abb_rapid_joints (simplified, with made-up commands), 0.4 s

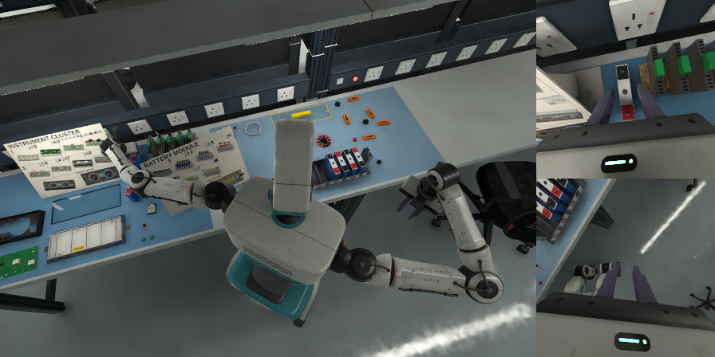R joints 103 75 -70 121 -70 115 66, 331 -337 1063, 1 0 -100, -25 -97 0, 33. L joints 120 110 -121 37 101 -57 -35, 149 903 825, 35 31 -88, 66 -75 0, 53. Torso joints 335. Base. Camera -219 -116 2004, 41 25 -87, 48 -88 -3
T_ROB_R: MoveAbsJ [103.0,74.6,-70.5,120.7,-69.7,114.9,65.6], v10, fine, tool0;
T_ROB_R: g_MoveTo 33.3;
T_ROB_L: MoveAbsJ [120.4,110.4,-120.8,37.1,101.1,-56.7,-34.8], v10, fine, tool0;
T_ROB_L: g_MoveTo 53.3;
Set_torso [334.5];
Set_base [0.0,0.0,0.0];

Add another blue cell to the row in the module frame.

T_ROB_L: MoveAbsJ [120.0,110.5,-120.6,37.6,100.9,-56.4,-33.8], v10, fine, tool0;
T_ROB_L: g_MoveTo 14.3;
